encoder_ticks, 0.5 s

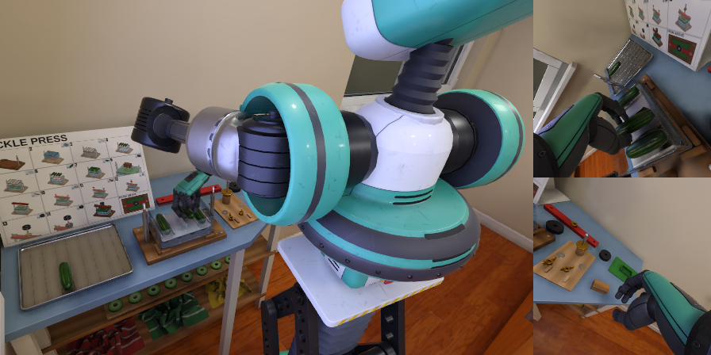R joints 79 52 -110 115 -148 52 -103, 448 -137 154, 0 0 -100, 98 18 0, 18, tips 15 30 125, 24 63 125, 6 63 126, -10 40 66, -21 39 60. L joints 79 27 -114 72 80 -98 148, 435 234 103, -23 -5 -97, 21 -98 0, 23, tips 15 -27 125, 24 -65 126, 6 -65 125, -10 -43 56, -22 -42 51. Torso joints 425. Base. Camera -304 408 718, 74 -43 -52, -42 -90 15
2952,2645,798,3352,359,2643,877,18,15,30,125,24,63,125,6,63,126,-10,40,66,-21,39,60,2944,2352,751,2871,2962,937,3728,23,15,-27,125,24,-65,126,6,-65,125,-10,-43,56,-22,-42,51,425,0,0,2048

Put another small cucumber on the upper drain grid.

2952,2645,798,3352,359,2643,877,18,15,30,125,24,63,125,6,64,125,-10,40,66,-21,39,60,2945,2353,752,2872,2962,937,3728,30,14,-24,125,24,-69,126,6,-69,125,-10,-43,56,-21,-41,51,425,0,0,2048
